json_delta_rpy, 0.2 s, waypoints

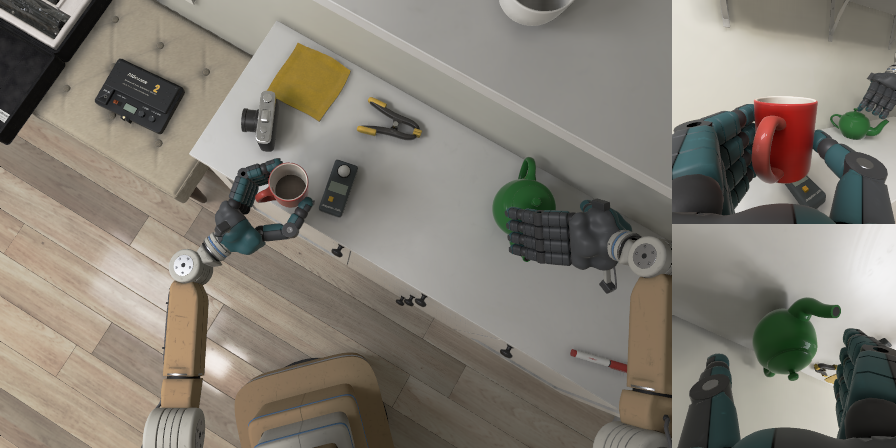R 496 -684 150, 46 20 -87, -9 98 18, 156, tips 0 -96 181, 43 93 184, 14 93 184, -14 93 184, -43 93 184. L 695 -143 191, 42 -90 9, -91 -42 0, 69, tips 0 49 180, 43 -45 184, 14 -45 184, -14 -45 184, -43 -45 184. Camera 439 -185 1289, 14 -3 -99, -24 -97 0

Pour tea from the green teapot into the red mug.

{"right": {"position": {"x": 8.2, "y": 3.5, "z": -15.5}, "thumb": {"thumb_x": 0.0, "thumb_y": -0.1, "thumb_z": 0.0}, "index": {"index_x": 0.0, "index_y": 0.3, "index_z": 0.0}, "middle": {"middle_x": 0.0, "middle_y": 0.3, "middle_z": 0.0}, "ring": {"ring_x": 0.0, "ring_y": 0.3, "ring_z": 0.0}, "little": {"little_x": 0.0, "little_y": 0.3, "little_z": 0.0}}, "left": {"position": {"x": 0.1, "y": -0.2, "z": 0.4}, "grip": 0.34, "thumb": {"thumb_x": 0.0, "thumb_y": -19.0, "thumb_z": -2.9}, "index": {"index_x": 0.0, "index_y": 10.1, "index_z": -1.1}, "middle": {"middle_x": 0.0, "middle_y": 10.1, "middle_z": -1.1}, "ring": {"ring_x": 0.0, "ring_y": 9.1, "ring_z": -1.1}, "little": {"little_x": 0.0, "little_y": 9.1, "little_z": -1.1}}}
